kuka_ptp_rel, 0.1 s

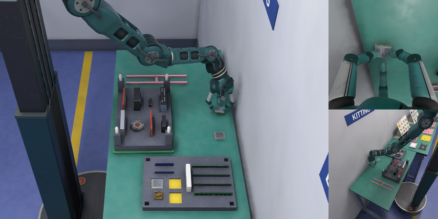R joints -23 32 44 -39 -57 -109, 565 140 36, 1 0 -100, -85 53 -1, 27, tips 0 -24 152, 21 12 152, -14 8 149. Torso joints 817. Base. Camera 317 -1189 1351, 1 70 -71, 100 0 1

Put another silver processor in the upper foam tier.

PTP_REL {A1 0.00, A2 0.07, A3 -0.16, A4 -0.03, A5 0.06, A6 0.05}
GRIP(11.8)
